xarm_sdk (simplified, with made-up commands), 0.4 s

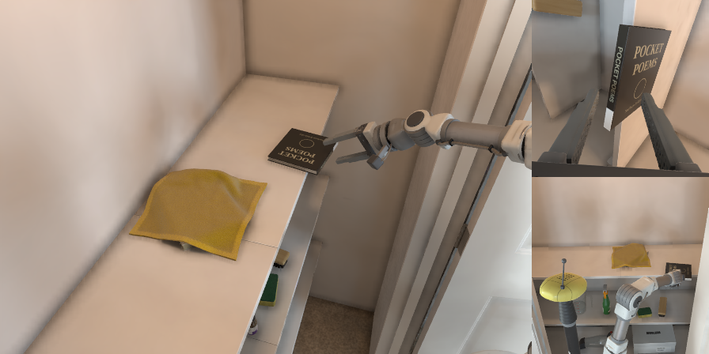R 631 96 30, 73 36 -58, 44 41 80, 52. Camera -46 634 648, 69 -34 -64, -46 -89 -2
arm.set_servo_cartesian([630.8, 96.2, 29.7, 126.0, 7.9, 122.3])
arm.set_gripper_position(554)

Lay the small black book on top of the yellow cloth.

arm.set_servo_cartesian([631.6, 96.2, 12.8, 122.0, 3.0, 120.7])
